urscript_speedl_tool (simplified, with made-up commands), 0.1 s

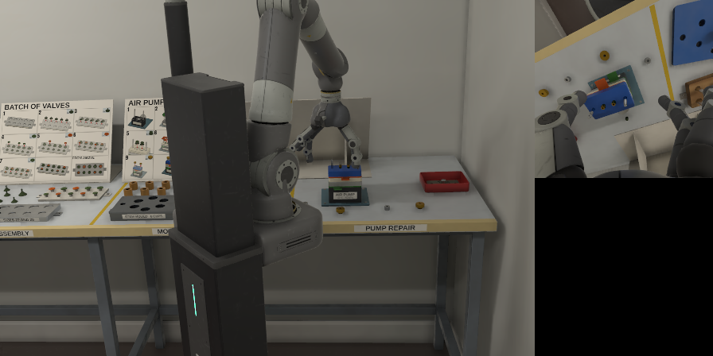R 159 578 1772, -1 100 0, -87 0 50, 125, tips 0 -77 176, 30 125 156, 0 72 178, -30 125 157. Base. Camera 1521, -2 33 94, 100 5 0

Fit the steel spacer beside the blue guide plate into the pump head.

speedl(in_tool([0.082, 0.072, 0.074, 0.00, -0.06, 1.34]), a=5)
rq_move(73)
set_thumb([0.000, 0.019, 0.001])
set_index([0.000, 0.000, 0.000])
set_middle([0.000, -0.039, 0.001])
set_ring([0.000, 0.000, 0.000])
set_base([0.000, 0.000, 0.00])
